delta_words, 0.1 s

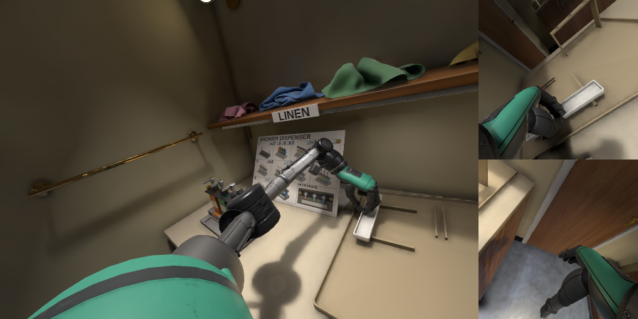R 372 347 -166, 0 100 0, 91 0 41, 96, tips 15 -12 123, 21 106 124, 4 106 125, -13 107 122, -28 104 102. L 283 395 493, 1 100 -1, -72 1 70, 0, tips 15 -41 123, 24 -53 125, 6 -53 125, -10 -41 57, -22 -41 53. Base. Head 67 9. Camera 440, -8 27 96, 96 27 0

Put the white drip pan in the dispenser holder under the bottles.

R right 0 L left 33 up 21 near 10 open 1t503478490i497512495m499511494r499499499l500499498 B500500500 E500500
